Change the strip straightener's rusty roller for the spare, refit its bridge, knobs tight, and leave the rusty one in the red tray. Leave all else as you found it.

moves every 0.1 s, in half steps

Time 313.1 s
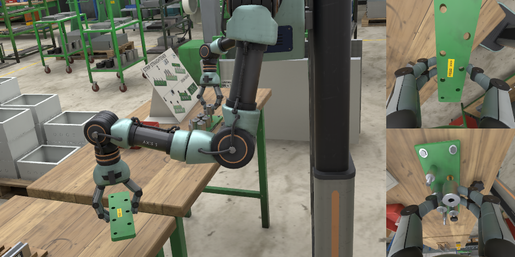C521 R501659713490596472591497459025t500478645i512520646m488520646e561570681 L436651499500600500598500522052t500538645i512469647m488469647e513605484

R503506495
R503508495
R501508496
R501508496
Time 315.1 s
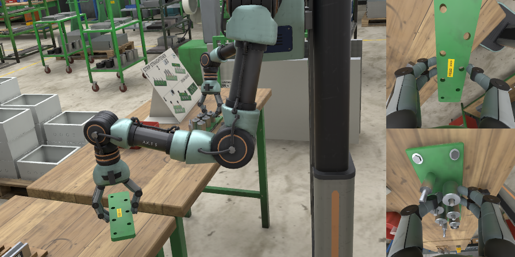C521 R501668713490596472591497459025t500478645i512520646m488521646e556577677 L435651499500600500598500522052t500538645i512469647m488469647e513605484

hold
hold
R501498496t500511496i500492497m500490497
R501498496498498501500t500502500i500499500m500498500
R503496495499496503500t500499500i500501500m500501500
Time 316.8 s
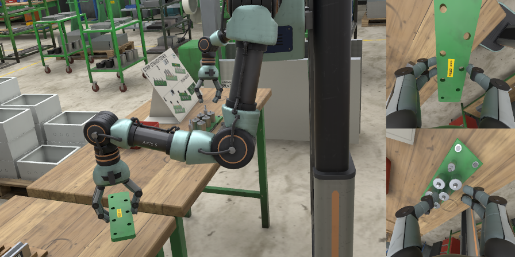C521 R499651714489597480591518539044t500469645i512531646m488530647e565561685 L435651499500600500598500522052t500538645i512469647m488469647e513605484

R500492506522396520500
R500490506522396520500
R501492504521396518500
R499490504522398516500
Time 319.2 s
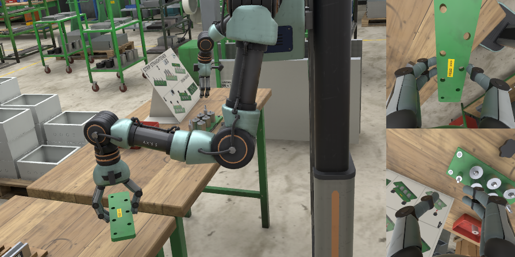C521 R494644724486596522523525406044t500469645i512531646m488530647e566543691 L436651499500600500598500522052t500538645i512469647m488469647e513605484

R499492504526398477500
R502492506523404475500
R502490506523408475500
R501492502520426478500
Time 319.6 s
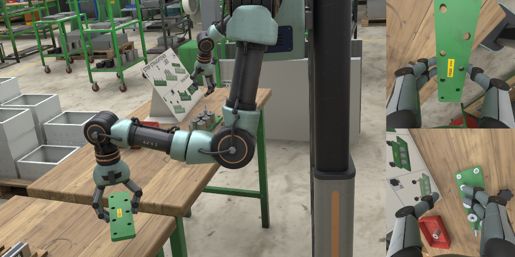C521 R494643726485595529579529447044t500469645i512531646m488530647e565542691 L436651499500600500598500522052t500538645i512469647m488469647e513605484

R500494500514448485500
R502496499508472493500
hold
R504496499
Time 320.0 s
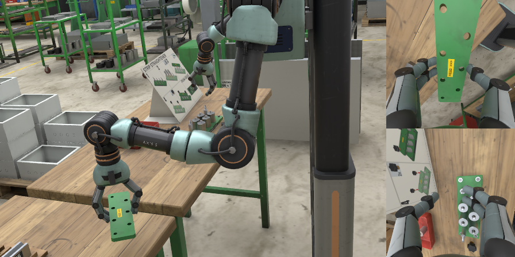C521 R493643726484594531589527463044t500469645i512531646m488530647e565541691 L436651499500600500598500522052t500538645i512469647m488469647e513605484

hold
hold
B500496498
B499489494
B497481489
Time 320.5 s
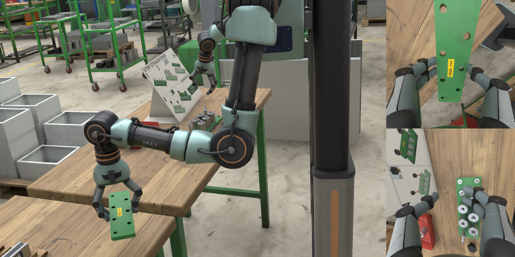C521 R495642728485594531588527462044t500469645i512531646m488530647e567542693 L435652502500600501598500521052t500538645i512469647m488469647e513605486

B496473484
B495466479
B494459475
B493452471
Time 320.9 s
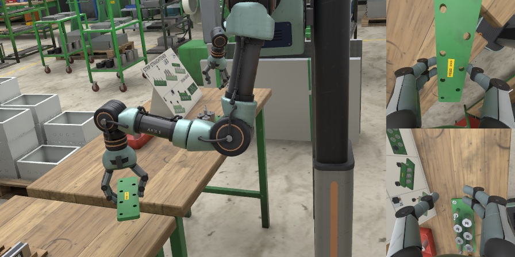C521 R509643744486594532586527457044t500469645i512531646m488530647e579541705 L437651521500600500599500516052t500538645i512469647m488469647e514605501

B492447468
B491441464
B490436461
B490431459
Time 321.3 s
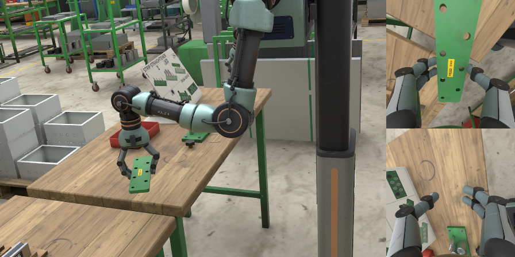C521 R541643774490594533581527448044t500469645i512531646m488530647e602541725 L444651561500600500600500504052t500538645i512469647m488469647e517605529

B489430457
B488427456
B487425454
R507494496500500500500 B488425454
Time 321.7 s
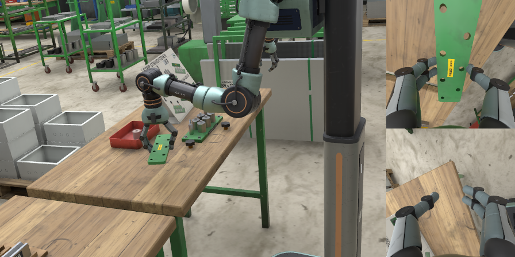C521 R580643803494594534573527438044t500469645i512531646m488530647e635541746 L457651605500600500600500491052t500538645i512469647m488469647e525605563

B488427455
B488427456
B489428457
B490432459
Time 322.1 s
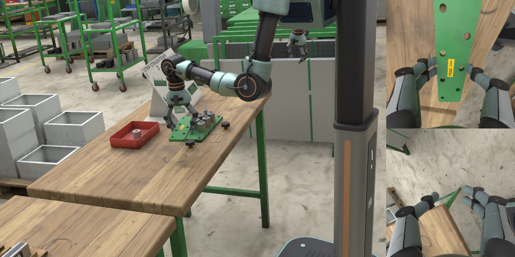C521 R623643827499594534565527429044t500469645i512531646m488530647e669541764 L475651645500600500598500479052t500538645i512469647m488469647e537605595

B490437462
B490441464
R500492492 B492446467
B493451470
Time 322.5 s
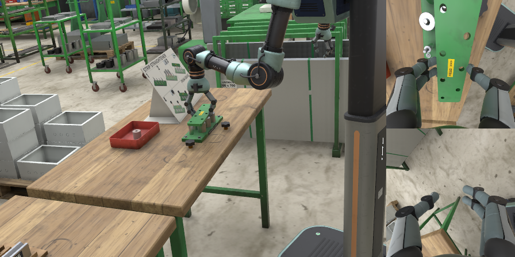C521 R658643842502594534557527423044t500469645i512531646m488530647e700541774 L493651676500600500595500469052t500538645i512469647m488469646e551605621

B494459475
B495464478
B496472483
B497480488
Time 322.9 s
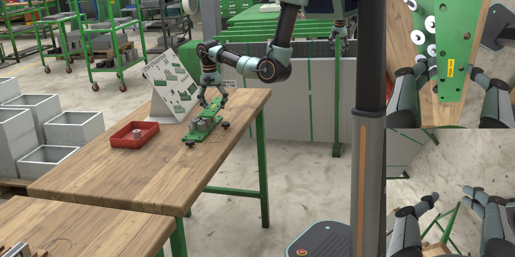C521 R680643849504594534553527419044t500469645i512531646m488530647e718541779 L505651693500600500593500464052t500538645i512469647m488469646e560605636

B498488493
hold
hold
hold
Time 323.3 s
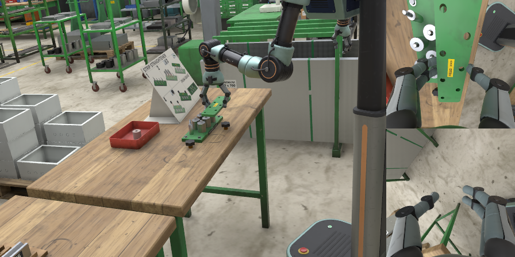C521 R682643849505594534552527419044t500469645i512531646m488530647e722541780 L506651694500600500593500463052t500538645i512469647m488469646e562605638

hold
hold
hold
hold
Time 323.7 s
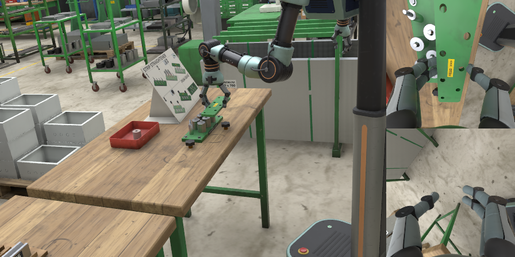C521 R682643849505594534552527419044t500469645i512531646m488530647e722542780 L506651695500600500593500463052t500538645i512469647m488469646e562605638

hold
hold
L494498498497500500500
L492502501494498498500
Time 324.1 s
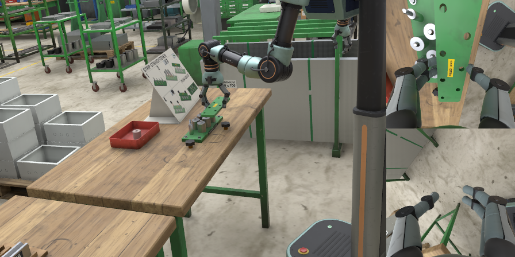C521 R682643849505594534552527419044t500469645i512531646m488530647e722542780 L506652695500600499593499463052t500538645i512469647m488469646e562605639

L489506504493498500500
L488504503493498500500
L492500501
hold
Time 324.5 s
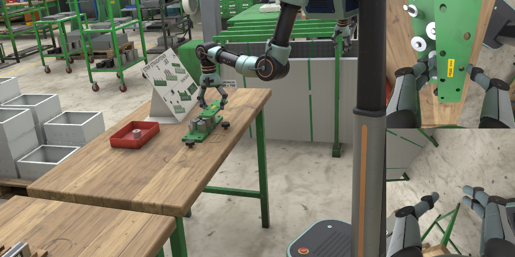C521 R682643849505594534552527419044t500469645i512531646m488530647e722542780 L504654696501600495593497464052t500538645i512469647m488469646e560604643

hold
L502492497
hold
hold
hold
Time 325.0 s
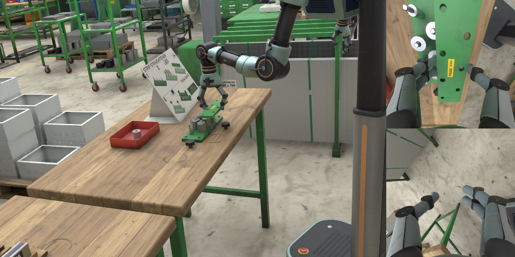C521 R682643849505594534552527419044t500469645i512531646m488530647e722542780 L504654696501600495593497464052t500538645i512469647m488469646e560604643

hold
hold
L500492497
L497492498
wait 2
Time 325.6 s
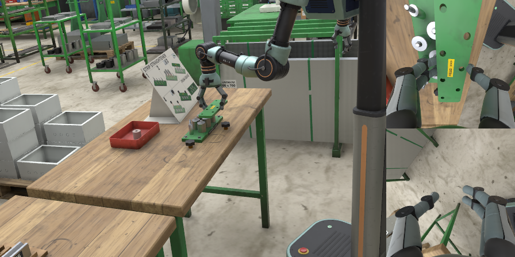C521 R682643849505594534552527419044t500469645i512531646m488530647e722542780 L503654696501600495593497464052t500538645i512469647m488469646e560604643

hold
L485492504
L469494511
L450494520501500498500
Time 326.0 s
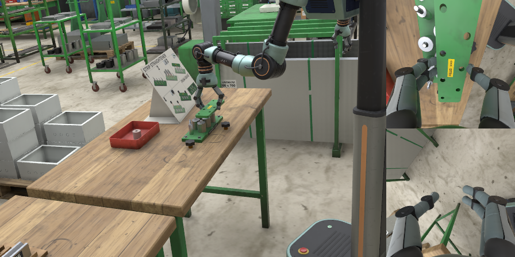C521 R683643849505594534552527419044t500469645i512531646m488530647e722542780 L499654698501600495593497464052t500538645i512469647m488469646e557603645

L446496522502502497500
L448500519503502500500
L466506512
L485504504
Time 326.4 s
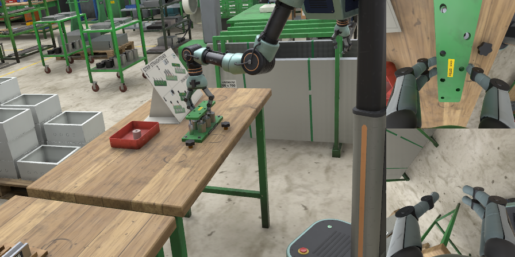C521 R682643849505594534552527419044t500469645i512531646m488530647e722542780 L489656701502600496593496463052t500538645i512469647m488469646e549599651

hold
hold
hold
L501492498
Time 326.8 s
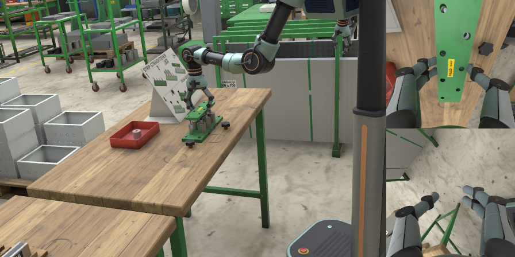C521 R682643849505594534552527419044t500469645i512531646m488530647e722541780 L490656701502600496593497463052t500538645i512469647m488469646e549599651

hold
hold
hold
L503490500
hold
